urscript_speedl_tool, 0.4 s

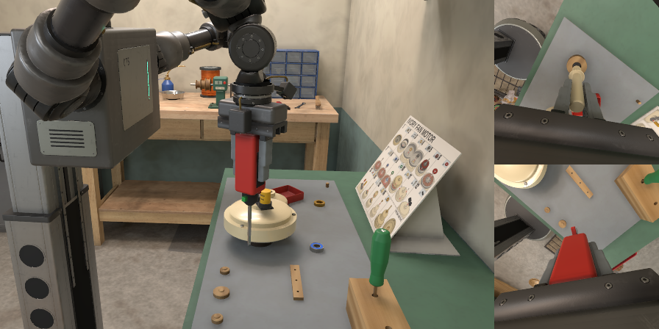R 10 245 697, 0 100 0, 82 0 -57, 42. L 24 379 1333, 0 100 1, 95 0 32, 18. Base. Camera 539, 1 32 95, 100 -2 0

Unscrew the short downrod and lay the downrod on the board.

speedl(in_tool([0.000, 0.000, 0.000, 0.00, 0.00, 0.00]), a=5) # right
rq_move(186) # right
speedl(in_tool([-0.001, 0.002, 0.038, 0.00, 0.00, 0.00]), a=5) # left
rq_move(233) # left
set_base([0.000, 0.000, 0.000])
